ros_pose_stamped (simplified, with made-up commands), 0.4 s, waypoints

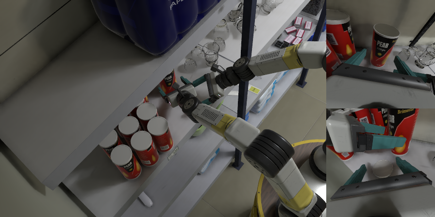R 669 40 45, 59 62 -52, 73 -69 0, 104. L 758 63 94, 82 -35 -46, -39 -92 0, 98. Camera 104 576 1199, 46 -30 -84, -74 -65 -17
right_pose: {position: {x: 0.6689, y: 0.0404, z: 0.0452}, orientation: {x: -0.802, y: -0.344, z: -0.448, w: 0.194}}
right_gripper: {position: 0.1040}
left_pose: {position: {x: 0.7575, y: 0.0633, z: 0.0941}, orientation: {x: 0.836, y: -0.168, z: 0.511, w: 0.104}}
left_gripper: {position: 0.0980}

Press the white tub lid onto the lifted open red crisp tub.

right_pose: {position: {x: 0.6768, y: 0.0488, z: 0.0198}, orientation: {x: -0.802, y: -0.346, z: -0.448, w: 0.191}}
right_gripper: {position: 0.0760}
left_pose: {position: {x: 0.7991, y: 0.0458, z: 0.0850}, orientation: {x: 0.836, y: -0.168, z: 0.512, w: 0.104}}
